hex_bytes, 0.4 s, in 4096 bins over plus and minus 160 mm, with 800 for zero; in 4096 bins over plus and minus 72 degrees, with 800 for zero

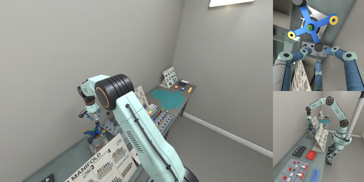R -311 545 479, 0 100 0, -63 0 78, 39, tips 0 -27 146, 24 14 147, -24 14 147. Base. Camera 804, 0 53 85, 100 0 0

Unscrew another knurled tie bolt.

80980183D7FB7FB861B98800800800800800800800800800800800800
